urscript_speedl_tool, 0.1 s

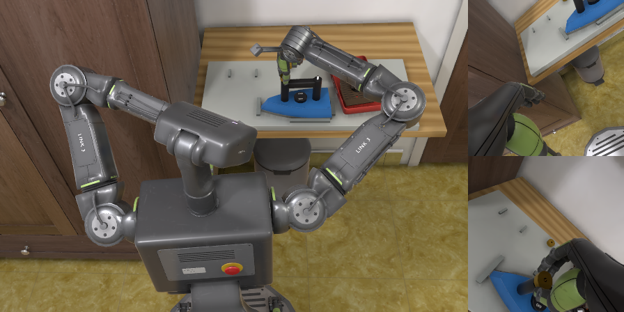R 84 920 1062, 0 100 0, -6 0 100, 20, tips 16 30 124, 24 64 125, 5 65 125, -10 41 57, -22 41 51. L -127 942 779, 0 99 -12, 5 -12 -99, 96, tips 15 12 123, 21 -106 124, 4 -106 125, -13 -107 122, -28 -104 102. Base. Camera 1074, -5 77 64, 100 7 0

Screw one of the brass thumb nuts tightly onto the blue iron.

speedl(in_tool([0.000, 0.000, 0.000, -0.01, 0.02, 1.91]), a=5) # right
rq_move(243) # right
set_thumb([0.000, 0.000, 0.000]) # right
set_index([0.000, 0.000, 0.000]) # right
set_middle([0.000, 0.000, 0.000]) # right
set_ring([-0.001, 0.011, -0.009]) # right
set_little([0.000, 0.000, 0.000]) # right
speedl(in_tool([-0.004, -0.001, 0.000, 0.00, 0.00, 0.00]), a=5) # left
rq_move(0) # left
set_thumb([0.000, 0.000, 0.000]) # left
set_index([0.000, 0.000, 0.000]) # left
set_middle([0.000, 0.000, 0.000]) # left
set_ring([0.000, 0.000, 0.000]) # left
set_little([0.000, 0.000, 0.000]) # left
set_base([0.000, 0.000, 0.00])
